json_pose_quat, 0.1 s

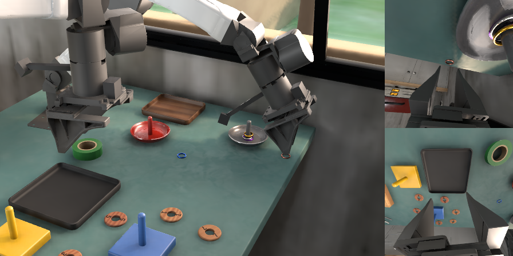R 276 -6 128, 4 -5 -100, -5 100 -5, 75. L 618 269 26, 57 -3 -82, 6 100 0, 37. Camera 699 -675 563, -26 84 -48, 95 30 2
{"right": {"position": [0.276, -0.006, 0.128], "rotation": [0.019, -0.026, 0.999, -0.024], "gripper": 0.075}, "left": {"position": [0.618, 0.269, 0.026], "rotation": [0.300, 0.029, 0.953, -0.008], "gripper": 0.037}}

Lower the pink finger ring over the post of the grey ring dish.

{"left": {"position": [0.618, 0.269, 0.025], "rotation": [0.299, 0.029, 0.954, -0.008], "gripper": 0.033}}
